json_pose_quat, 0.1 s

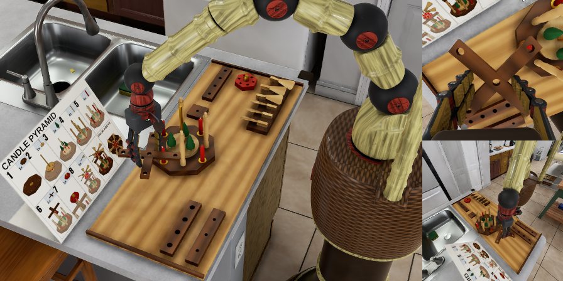R 670 212 178, 1 0 -100, -50 -87 -1, 66. Base. Camera 94 1247 1385, 24 -67 -70, -94 -34 0
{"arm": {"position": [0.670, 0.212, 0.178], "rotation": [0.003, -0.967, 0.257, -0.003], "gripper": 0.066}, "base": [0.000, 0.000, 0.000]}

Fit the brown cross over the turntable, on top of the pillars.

{"arm": {"position": [0.662, 0.164, 0.205], "rotation": [0.001, -0.971, 0.240, -0.001], "gripper": 0.057}}
